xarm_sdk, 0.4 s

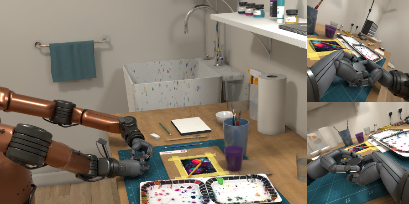R 584 -90 23, 49 78 -38, 85 -53 0, 24, tips 14 13 104, 19 47 105, 4 52 105, -8 34 52. L 573 -106 49, -45 -84 -30, -88 47 0, 15, tips 15 -18 104, 15 -52 104, 5 -41 54, -8 -36 46. Camera 435 -1484 656, 14 95 -28, 99 -16 -6
right.set_servo_cartesian([583.6, -90.1, 22.5, 179.3, -67.8, 58.5])
right.set_gripper_position(251)
right.move_thumb(14.1, 13.3, 104.0)
right.move_index(19.5, 47.0, 105.5)
right.move_middle(4.4, 52.5, 104.5)
right.move_ring(-8.3, 34.3, 51.5)
left.set_servo_cartesian([573.3, -106.2, 49.2, 179.4, -72.8, -117.4])
left.set_gripper_position(162)
left.move_thumb(15.2, -18.1, 103.6)
left.move_index(14.6, -51.6, 103.8)
left.move_middle(4.8, -40.5, 53.5)
left.move_ring(-8.3, -36.2, 45.7)

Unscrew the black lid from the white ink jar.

right.set_servo_cartesian([580.9, -87.1, 21.4, 179.0, -67.9, 59.1])
right.set_gripper_position(90)
right.move_thumb(18.6, 61.3, 80.1)
right.move_index(13.0, 19.4, 90.7)
right.move_middle(3.8, 26.6, 89.5)
right.move_ring(-8.3, 34.3, 48.8)
left.set_servo_cartesian([568.7, -114.9, 47.5, 179.5, -72.9, -117.8])
left.set_gripper_position(7)
left.move_thumb(17.8, -65.5, 75.8)
left.move_index(19.6, -18.5, 81.7)
left.move_middle(5.8, -38.5, 53.5)
left.move_ring(-8.3, -36.5, 46.5)
